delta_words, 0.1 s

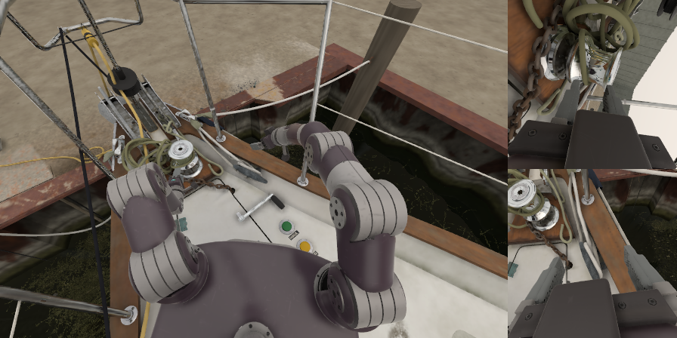R 37 700 617, -48 72 50, 73 0 69, 94. L -365 863 542, -19 34 92, -8 -94 33, 38. Camera 1063, 0 83 55, 100 0 0

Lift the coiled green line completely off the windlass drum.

R right 0 L right 6 down 6 away 2 cw 1 tipleft 1
